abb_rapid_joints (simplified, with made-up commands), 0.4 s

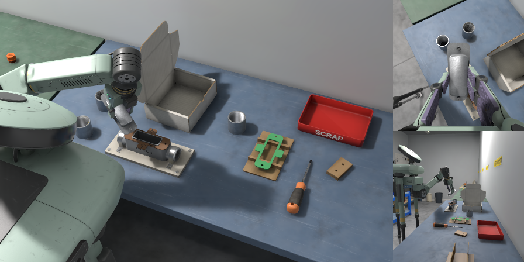R joints -72 113 54 129 70 114 -122, 556 71 182, 21 36 -91, 87 -50 0, 37. Torso joints 590. Base. Camera -346 -628 1249, 61 31 -72, 41 -91 -5
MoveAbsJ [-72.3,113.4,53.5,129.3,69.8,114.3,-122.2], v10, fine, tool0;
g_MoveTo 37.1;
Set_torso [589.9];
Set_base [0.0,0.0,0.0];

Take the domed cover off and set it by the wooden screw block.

MoveAbsJ [-72.3,113.5,53.5,129.3,69.7,114.3,-122.2], v80, fine, tool0;
g_MoveTo 1.0;
Set_base [1.1,-25.9,-0.1];
